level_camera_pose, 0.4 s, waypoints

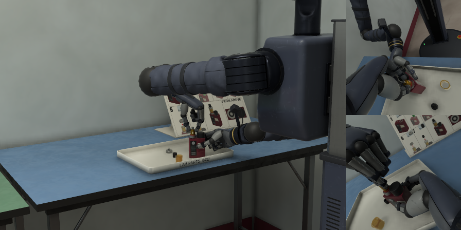R 89 481 1745, -91 42 -2, -2 0 100, 23, tips 16 27 124, 24 65 126, 6 66 125, -10 43 56, -22 42 51. L 65 418 1743, 0 100 0, -95 0 30, 5, tips 15 -32 124, 15 -61 126, 7 -43 74, -10 -40 66, -21 -39 60. Base. Camera 532, 0 21 98, 100 2 0
R522620686409542498498500600023t500500500i500500500m500500500r500500500l500500500 L516605686500600500405500530005t500500500i500500500m500500500r500500500l500500500 B500500500

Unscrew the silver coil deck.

R522620686409542498498500600008t504531488i497481493m499488495r500499500l501499501 L516605686500600501401500487000t502484495i503515494m500500495r500500495l501499495
